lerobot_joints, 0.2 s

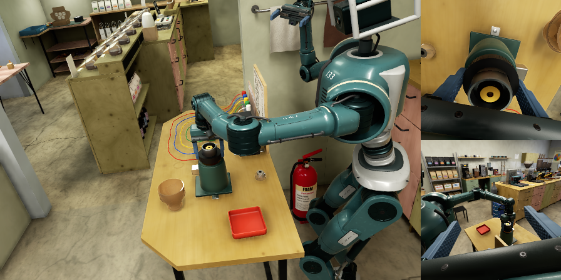R joints 50 44 24 117 -53 90 -16, 306 -244 520, 19 98 -7, 96 -18 21, 110. L joints 92 37 -95 87 -88 86 160, 517 182 147, 0 0 -100, 94 34 0, 82. Torso joints 409. Base. Camera 87 1086 798, 36 -78 -51, -93 -35 -12
{"right_j1.pos": 49.8, "right_j2.pos": 43.7, "right_j3.pos": 24.1, "right_j4.pos": 117.4, "right_j5.pos": -52.9, "right_j6.pos": 90.0, "right_j7.pos": -15.9, "right_grip.pos": 100, "left_j1.pos": 92.2, "left_j2.pos": 36.9, "left_j3.pos": -94.9, "left_j4.pos": 87.2, "left_j5.pos": -88.1, "left_j6.pos": 86.5, "left_j7.pos": 160.1, "left_grip.pos": 75, "t1.pos": 408.9, "forward.pos": 0.0, "left.pos": 0.0, "turn_left.pos": 0.0}

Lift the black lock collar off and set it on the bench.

{"right_j1.pos": 49.4, "right_j2.pos": 43.5, "right_j3.pos": 24.4, "right_j4.pos": 117.5, "right_j5.pos": -52.9, "right_j6.pos": 90.1, "right_j7.pos": -16.0, "right_grip.pos": 100, "left_j1.pos": 94.3, "left_j2.pos": 36.8, "left_j3.pos": -95.2, "left_j4.pos": 87.2, "left_j5.pos": -86.5, "left_j6.pos": 87.6, "left_j7.pos": 160.0, "left_grip.pos": 66, "t1.pos": 410.5, "forward.pos": -0.2, "left.pos": -0.1, "turn_left.pos": 0.0}
